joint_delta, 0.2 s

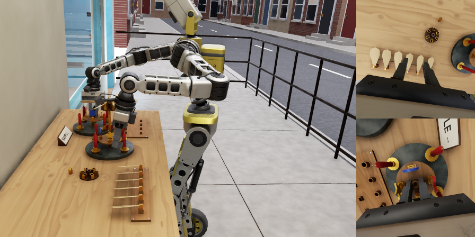R joints 76 -4 -94 51 -91 71 -50, 500 78 78, -5 19 -98, 97 23 0, 17. L joints 109 124 -106 108 -99 81 -4, 223 581 172, 21 4 -98, 18 -98 -1, 40. Torso joints 464. Base. Camera -89 1555 610, 10 -94 -33, -99 -13 5

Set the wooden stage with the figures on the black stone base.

R499500500499500499500483 B500500500
